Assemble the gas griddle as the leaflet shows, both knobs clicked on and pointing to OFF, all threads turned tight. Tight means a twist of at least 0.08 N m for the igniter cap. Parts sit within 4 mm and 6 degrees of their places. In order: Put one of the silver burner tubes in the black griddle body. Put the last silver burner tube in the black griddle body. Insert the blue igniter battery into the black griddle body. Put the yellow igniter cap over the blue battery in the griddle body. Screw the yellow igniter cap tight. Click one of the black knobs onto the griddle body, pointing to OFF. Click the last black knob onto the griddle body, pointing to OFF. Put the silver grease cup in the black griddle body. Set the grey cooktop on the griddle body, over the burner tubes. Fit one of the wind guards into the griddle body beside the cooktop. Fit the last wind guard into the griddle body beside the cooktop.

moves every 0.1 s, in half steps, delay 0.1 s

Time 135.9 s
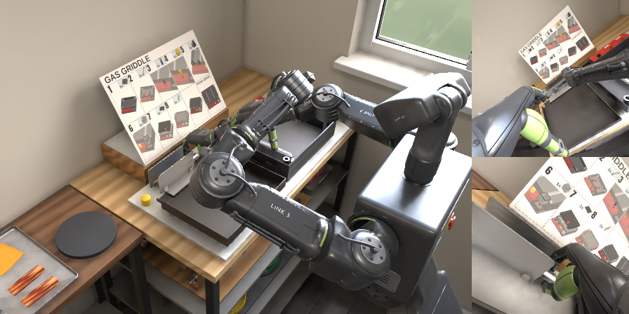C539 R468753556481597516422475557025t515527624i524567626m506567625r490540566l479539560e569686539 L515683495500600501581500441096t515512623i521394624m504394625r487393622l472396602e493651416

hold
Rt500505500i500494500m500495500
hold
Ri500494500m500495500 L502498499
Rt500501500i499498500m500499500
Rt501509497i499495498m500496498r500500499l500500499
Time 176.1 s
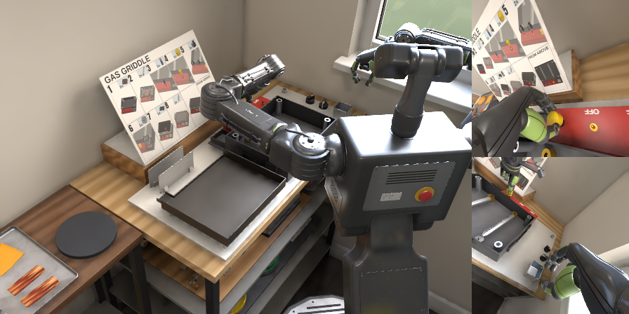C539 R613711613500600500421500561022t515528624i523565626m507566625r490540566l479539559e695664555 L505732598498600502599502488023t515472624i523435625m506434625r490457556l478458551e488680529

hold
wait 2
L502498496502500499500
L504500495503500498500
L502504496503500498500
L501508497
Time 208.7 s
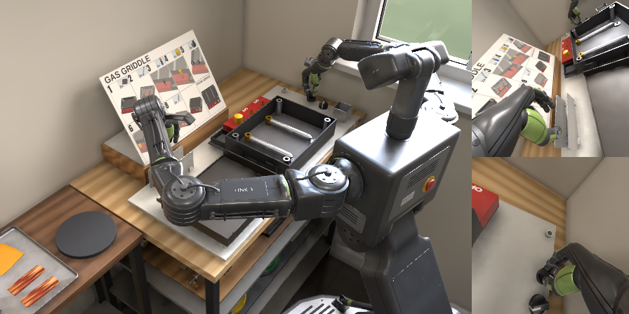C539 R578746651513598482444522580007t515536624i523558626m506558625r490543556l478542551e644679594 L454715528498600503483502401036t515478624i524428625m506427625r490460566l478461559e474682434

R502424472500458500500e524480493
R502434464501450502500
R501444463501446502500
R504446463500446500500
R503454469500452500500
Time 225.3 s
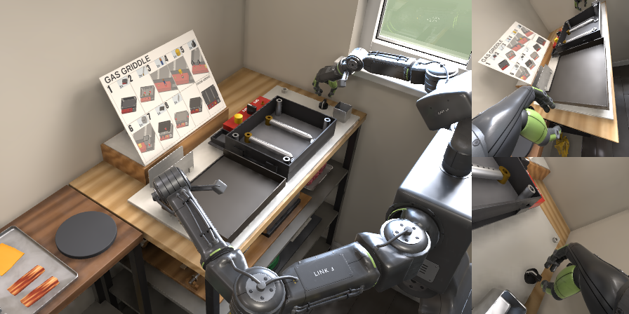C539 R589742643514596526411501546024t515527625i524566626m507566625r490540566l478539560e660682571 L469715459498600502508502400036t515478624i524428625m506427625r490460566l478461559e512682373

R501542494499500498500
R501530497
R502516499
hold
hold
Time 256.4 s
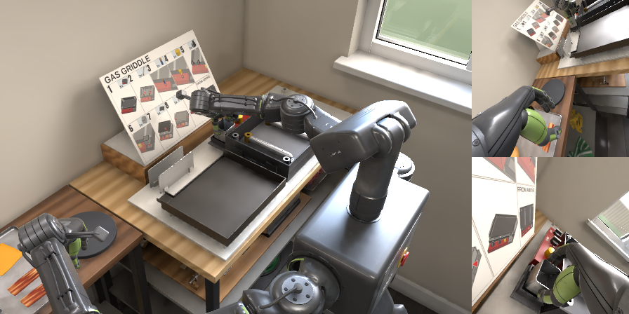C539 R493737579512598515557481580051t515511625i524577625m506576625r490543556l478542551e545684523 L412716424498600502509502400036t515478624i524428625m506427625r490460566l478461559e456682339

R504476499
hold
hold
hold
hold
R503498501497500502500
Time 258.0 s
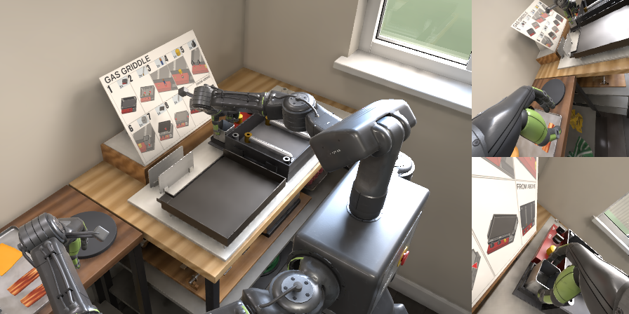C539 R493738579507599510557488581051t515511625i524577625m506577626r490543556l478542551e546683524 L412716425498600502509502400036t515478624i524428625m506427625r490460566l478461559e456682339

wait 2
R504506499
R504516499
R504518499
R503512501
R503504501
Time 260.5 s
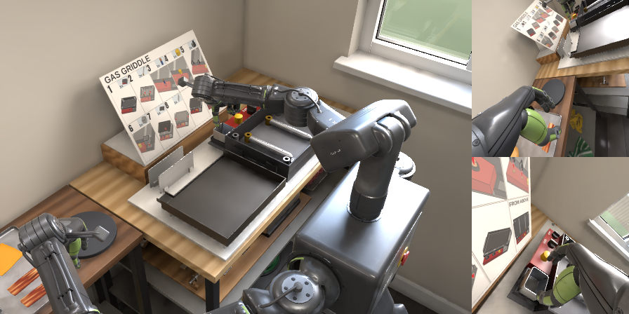C539 R493729579507599510557488581064t515507625i524586626m507586626r490541565l478540559e547679524 L412716425498600502509502400036t515478624i524428625m506427625r490460566l478461559e456682339

Rt500511500i500490500m500488500
Ri500489500
R503498498t500510500i500489500m500493500
Rt500503500m500496500
Rt500503500
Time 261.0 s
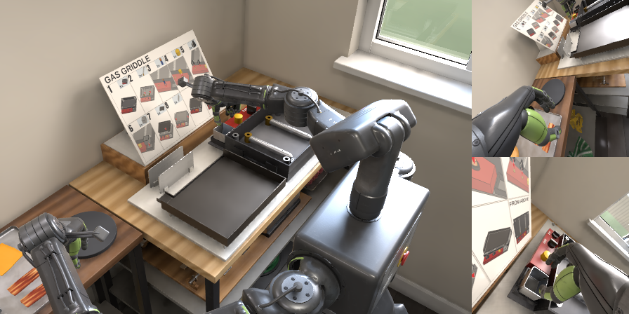C539 R493729579507599510557488581041t515518625i524574626m506575626r490540566l479539559e547679524 L412716425498600502509502400036t515478624i524428625m506427625r490460566l478461559e456682339

Rt500501499i500498499m500497499
Rt500507499i499497499m500495499r500500498l500501499
Rt500502500i500501500m500499500r499500500l500501500
Rm500501500r500500501l500500501
Rr500500501
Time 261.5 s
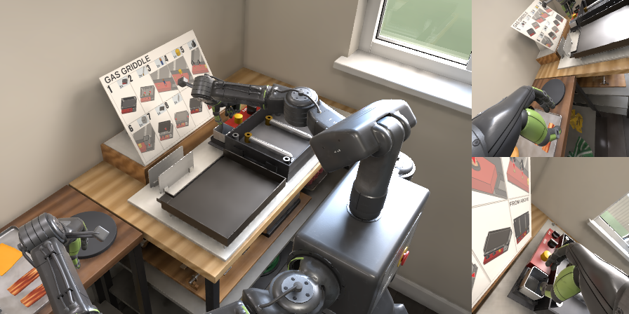C539 R493729579507599510557488581033t515523624i524571625m506571625r490540565l479540559e547679524 L412716425498600502509502400036t515478624i524428625m506427625r490460566l478461559e456682339

Rt500499500
B499500495
B494499482
B489499465
B484498450
B481498442
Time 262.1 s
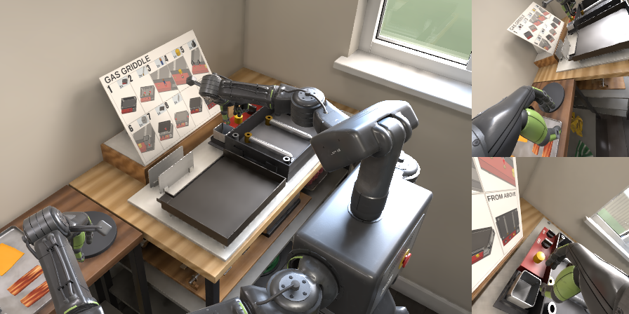C539 R504729582508599509562488578036t515521624i524572626m507572625r490540566l479539560e555679524 L414716432498600502504502400036t515478624i524428625m506427625r490460566l478461559e455682344

B481498441
B483499447
B487499459
B493499476
hold
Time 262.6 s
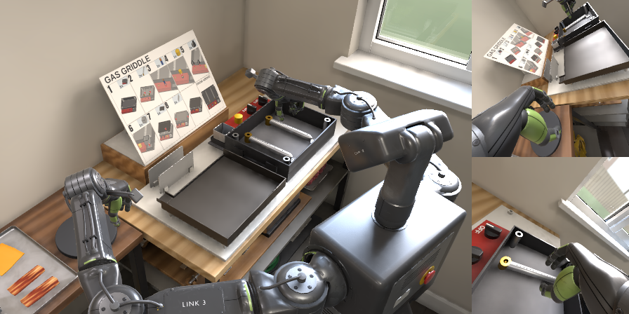C539 R550729586509599508576488564036t515521624i524572626m507572625r490540566l479539560e587679519 L431715457498600503483502401036t515478624i524428625m506427625r490460566l478461559e451682364

hold
hold
hold
hold
hold
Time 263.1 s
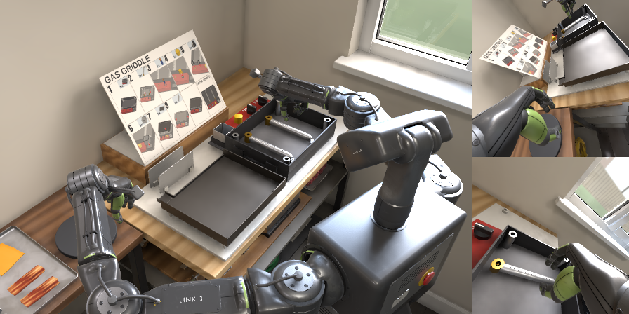C539 R551729586510599507577488563036t515521624i524572626m507572625r490540566l479539560e588679519 L431716459498600503482502402036t515478624i524428625m506427625r490460566l478461559e451682365

hold
hold
hold
hold
R495478489500498500500i500499500m500499500 L528502502500506500500t500497499m500501500
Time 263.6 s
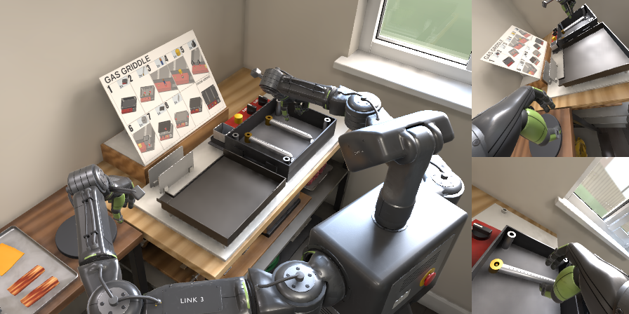C539 R552729586510599507577488563036t515521624i524572626m507572625r490540566l479539560e588679519 L432716459498600503482502402036t515478624i524428625m506427625r490460566l478461559e451682365

R481462476502496499500t500501500m499500500 L557508504500514500500t500490498i499504499m500504499r500499498l501500498
R456470455505492497500t500505499i500497499m500498499r500500499l500500499 L582516506500520500500t500497500i500501500m500501500r500499500l501500500
R434490436507490495500t500505500i500496500m500496500r500500499 L599520506500522500500t500492499i500504500m500504499r500500498l500500498
R423498427505488494500t500503500i500498500m500499500 L605522507497524499500t500501501i500502501m500503501r500500501l500500501
R420500424505486494500t500502500i500497500m500497500r500500501e448500475 L606522509497526499500t500499501i500503501m500503501
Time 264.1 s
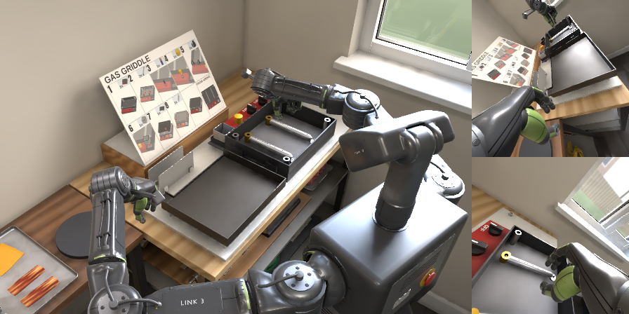C539 R542724578511599511573484566030t515525624i524569625m506570625r490540566l478539559e585677517 L448719461498600503469502405027t515472623i524430625m506430624r490459565l479461559e452683364

R421500425507486495500t500501500i500499500m500499500e443498471 L609524510499526498500i500504500m500503501e500502522
R423498427507486495500t500505499i499497500m500497500r500500499l501500499e437500466 L612522510499528498500t500497499i500502499m500502499
R421498425505486494500t500504500i500496500m500496500r500501500l501500500e430504456 L609520510499526498500t501488497i499506498m500506498r500500498l500500498
R424502426505488494500i500495500r500500501 L603522511499524498500t500499500i500501500m500501500r500501500l500501500
R430514431507488495500t500502500i500496500m500496500r500500501l500500501 L578528507499518498500t500495499i500503500m500503500r500500499l500500499
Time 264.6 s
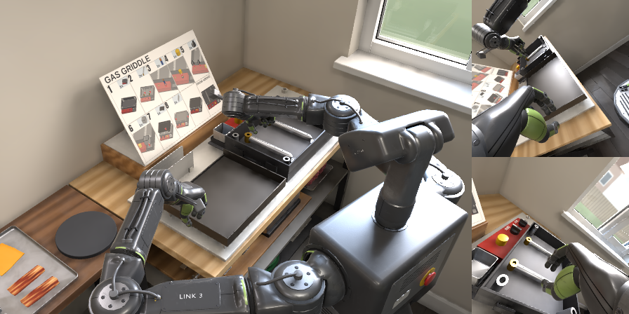C539 R519724558515597519563476574021t515530624i523565625m506566625r490540565l479539559e570677509 L478726463499600501446500416016t516467623i523436624m506436624r490459565l479461559e451685370

R436526440507488495500t499500500i500499500m500500501 L551530503500512500500t499503502i501501501m500502501r500500501l500500501
R461540461t500505499i500498499m500498499r500500498l500500499 L526518502500506500500t500499500i501500500m500501500
R486546483t500501500i500499500m500499500r500500499l501500500 Lt501489497i499505499m500506498r500500498l500500499
R501530497t500504499i500497499m500498499r500500499l500500499 Lt500497500i500501500m500501500r499500500l501500500
Rt500499501i500500501m500499501r500500501l500500501 Lt501491497i499505499m500505498r500500498l500500499
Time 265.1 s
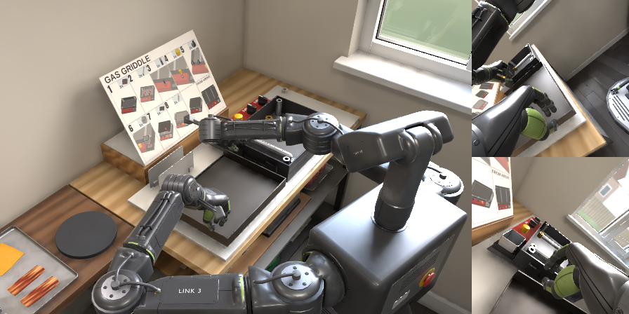C539 R505732545517596524556471577014t515533624i524561625m506563625r490540565l479539559e557684498 L489732464500600500438500422009t516463623i524439625m506440624r490460565l478461559e451687375

R504498499500498500500t500501500i499500500m500499500l500500501 Lt499508502i501498501m500497501r500500502l500500501
Rt500497501i500502501m500501501 Lt499508502
Rt500499500i500501500m500499500 Lm500497502
Lm500499501
Rm500499500
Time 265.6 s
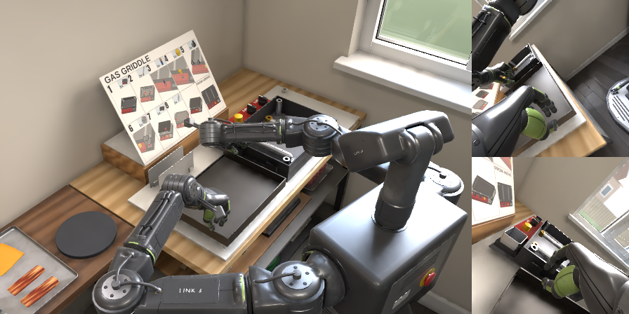C539 R505734545517596524555471578015t515532624i523562625m506562625r490540566l479539560e557684498 L489732464500600500438500422012t515466624i524439625m506439625r490460566l478461559e451687375

Lt500501500
L504498499
hold
L504498499
L506498501
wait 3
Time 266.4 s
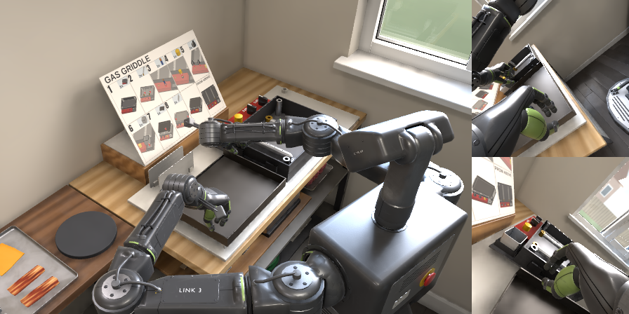C539 R505734545517596524555471578014t515532624i523562625m506561625r490540566l479539560e557684498 L490732464500600500438500422014t515468624i524439625m506439625r490460566l478461559e451687375

R502522496 L503512501501496502500
R499542496 L501528502502492503500
R499544496 L501536502
R503534498 L503534501502496499500
R504518499 L504528499
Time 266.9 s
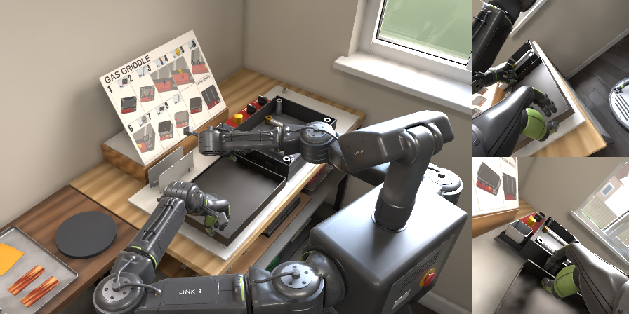C539 R504742544517596524555471578014t515532624i523562625m506561625r490540566l479539560e556689496 L489738465499600501441500419014t515468624i524439625m506439625r490460566l478461559e451689375

R504504499t500504500i500496500m500497500 L504520499501500502500t500496500i500504500m500503500
R506496501t500505499i500497499m500497499r500500499l500500499 L503510498t501493498i499503499m500503499r500500499
R508496504t500503500i500497500m500497500r499500500l500500499 Lt500497500i500503500m500503500r500500499
Rt501507498i500496499m500496498r500500499 Lt501492497i499504498m500504498l501500499
Rt500500501i500499501m500500501r500500501l500500501 L503498501t502483493i498509497m499508496r500500497l501500497
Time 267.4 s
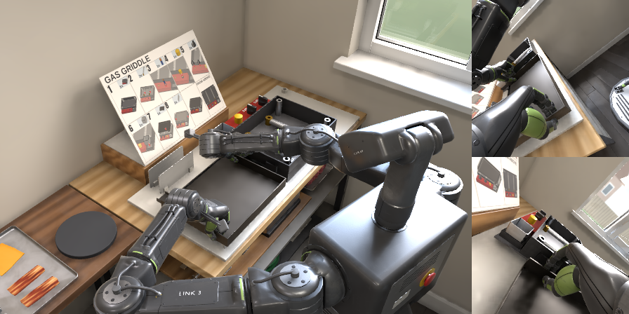C539 R505743545517596524555471578007t515536624i523558625m506558625r490540566l479539559e556690496 L489742465499600502441501419006t515463624i524442625m506442625r490460566l478461559e451691374

Rt500505498i500498499m500498499r500500499l500500499 Lt502480492i498509497m499509496
Rt501513495i499495498m500495498r500500497l501500497 Lt502481492i499507498m500507497r500500497l501500497
Rt503522490i498491495m499490494 Lt502479491i499509497m500508497r500500497l501500498
Rt503522490i498491496m499491495r500500497l501501497 Lt502478490i498510496m500509496l500500498
Rm499491496r500500497 Lr500500497l500500498
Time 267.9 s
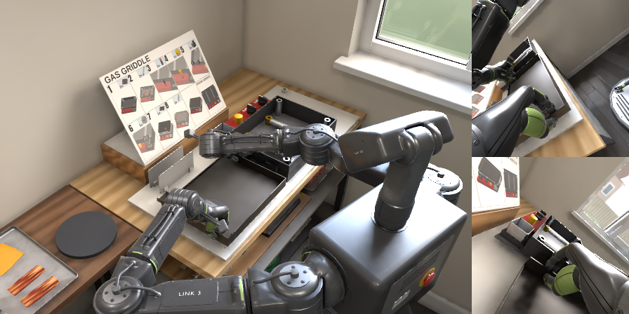C539 R504744545517596524555471578000t515541622i523554623m506554623r490540563l479539556e556690496 L489743465499600502441501419000t516459623i523446624m506446623r490460561l479461555e451691374

Ri499491497l500500498 Lt502478490i498511496m499510496l500500498
Rm500490495r500500497l500500498 Lr500499497l500499498
Rt503521491i498490496l500500498
R504496499m500490495r500501497l500501498
R504494499 L502496499m499509494r499499499l500499499
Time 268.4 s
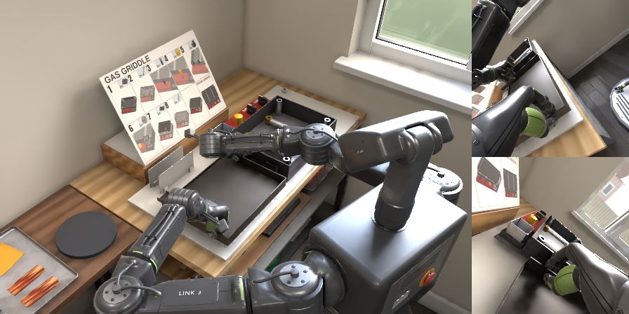C539 R505743545517596524555471578000t515541622i523554624m506554624r490540559l479540553e556690496 L489742465499600502441501419000t516459623i523447624m506447624r490459558l479460552e451691374

R504480499 L502482499
R504466499r500501499l500501499 L502468499
R504454499t502523490i499489496m498489495 L504454499t502477489i498513494m500512494r500499499l500499499
R505452497 L506452498e499480506
R507462495i499492497r499501499 L506460498e499482506
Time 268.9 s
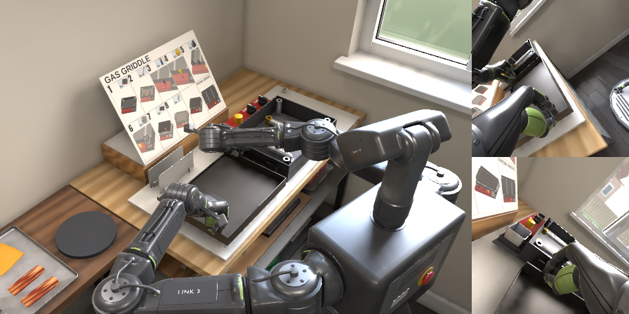C539 R504737546517596524556470578000t515545621i523552624m505550623r490541557l478541551e557688498 L489737465499600502441501419000t516455621i524448624m506448623r490458556l478458551e451690374

R505494497t503518491i498490496m501492496 L502492499t503482491i497509496m499508496r500499499e500492507
Rt500496503i500499501m502501502r500498509l501498508 L499506503e499500503
Rm501501502r500498510 Lt499504504i499501502m499501503r500502510l501503509e501504504
Rm500502502
Rt500510496i498494498m499495498r500501500l500500501 Lt499503501i499501499m499500500
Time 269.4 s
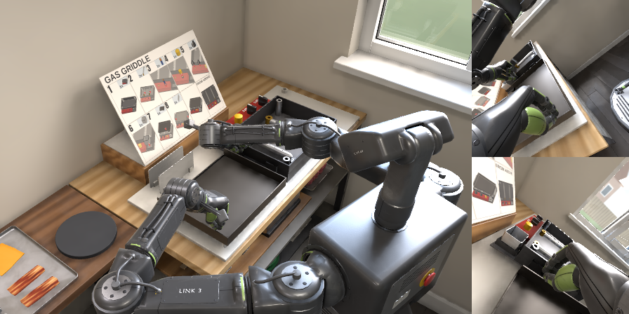C539 R504735545517596524555471578000t516543624i524553625m506551625r490540565l479539559e557686498 L489735465499600502441501419000t516456624i524447626m506449625r490460561l479461556e451688374

Rt502519491i497490496m499491495r500500497l500500497 Lt500491497i498507497m500505497r500500501l500499500
Rt501510496i499494498m500495498r500500497l501500497 Lt501489496m500506497r500500497l501500497
Rt500501500i500498499m501500500r500500498 Lt500496499i499504499m500502499r500500498l501500498
Rt499498500i500500499m500502500 Lt500499500i499502500m500501500r500500499
Rt499494500i500504500m500506500r500500501l500500501 Lt500504500i500497500m500496500r500500501l500500501
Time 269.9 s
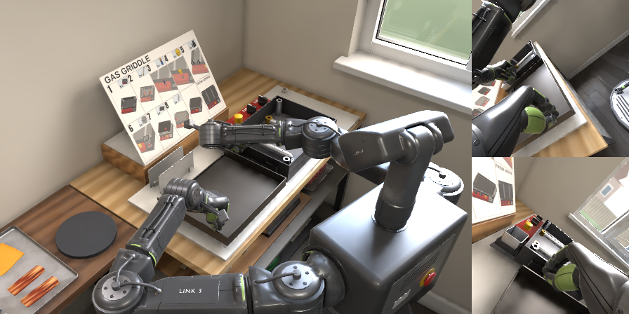C539 R505735545517596524555471578000t516544624i524553625m506550625r490540562l479539556e557686498 L489735465499600502441501419000t516456624i524448626m506450625r490460563l479461557e451688374

Rt499490501i501507501m500510501r500500502l500500502 Lt500509500i500492500m500491500r500500502l500500502
Rt499489501i501507500m500509501r500500502 Lt499510500i501489500m500490500r500500502
Rt500494501i500504500r500500502l500500502 Li500494500r500500502l500500502
Ri499502500r500500502 Ll500500501
Lt500501500
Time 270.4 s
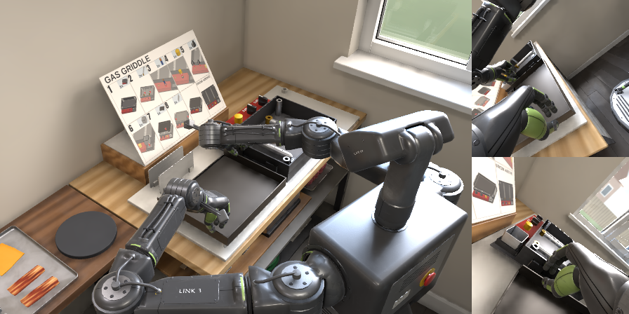C539 R504735545517596524555471578012t515533624i524560625m506561625r490540565l479539559e557686498 L489735465499600502441501419012t515467624i524439626m506439625r490460566l479461560e451688374

hold
R504510499502500499500 L503510501
R504528499504500495500 L504532502
R503538498 L504540502
R503534498t500502500i500498500m500499500e491534487 L503536501t500499500i500502500m500501500
R506522501t500506498i500497499m500498499 L503522501t500496499i499503499m500502499
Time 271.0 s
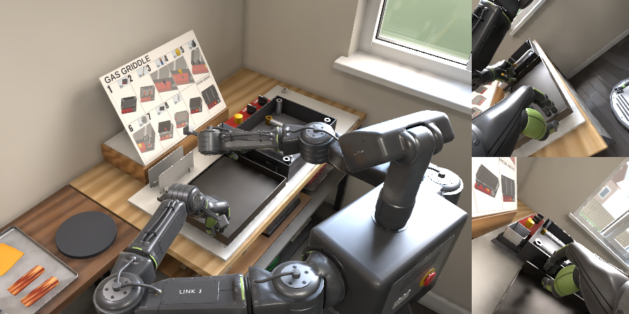C539 R505741545519595525555468577013t515533625i524561626m506561625r490540566l479539559e555689496 L490740465499600502441501419013t515467624i524439626m506439625r490460566l479461560e451690375

R508506504t501516495i499492498m500493497r500500498l500500498 L504508499t501485495i499508497m500507497r500499498l500500498
Rt501507498i500497499m500497499r500500499l500499500 Lt501494498i499504499m500503499r500500499l500500499
Rt502515495i499493498m500494498r500501498l500500498 Lt502486495i499507498m499506498r500500498l500500498
Rt503520492i498492497m500493497r500500497l501500497 Lt503476489i498512495m499509495r500500497l501500497
R507496503t503526487i498489495m499490495r500500497 Lt504475488i498513494m499510495
